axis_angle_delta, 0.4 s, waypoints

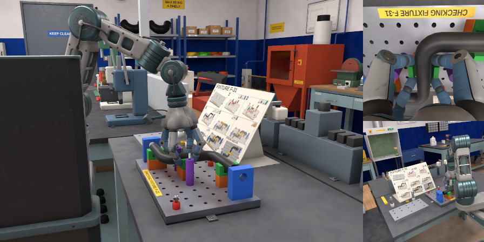R 61 -378 91, -6 -9 -99, 74 -67 2, 48, tips 0 -34 156, 34 0 157, 0 34 157, -34 0 157. Base. Camera -790 -143 401, 94 -25 -22, -26 -96 -1

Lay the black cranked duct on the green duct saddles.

position: 0.0 0.0 0.0; gripper: 7.3; thumb: 0.0 -1.3 0.1; index: 1.3 0.0 0.1; middle: 0.0 1.2 0.0; ring: -1.2 0.0 0.0
base: 0.0 0.0 0.0
